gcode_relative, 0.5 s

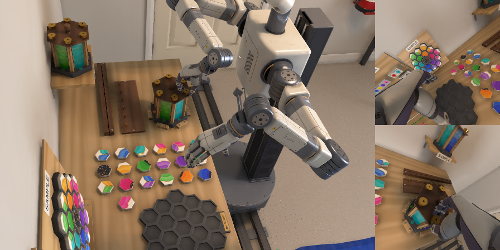R 387 67 162, 0 2 -100, 79 -61 -1, 18, tips 16 30 124, 23 62 125, 6 64 125, -10 43 56, -22 42 51. L 429 499 308, 0 0 -100, -100 0 0, 96, tips 15 12 123, 21 -106 124, 4 -106 125, -13 -107 122, -28 -104 102. Base. Camera 723 1140 1197, -22 -64 -74, -97 21 11

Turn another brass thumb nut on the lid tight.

T1 G91 G1 X-1.0 Y0.1 Z0.1 A-0.2 B0.1 C-34.6 S24.3
T1 M100 (thumb) -1.6 -12.3 2.3
T1 M100 (index) 0.9 9.4 1.1
T1 M100 (middle) -0.9 8.2 0.9
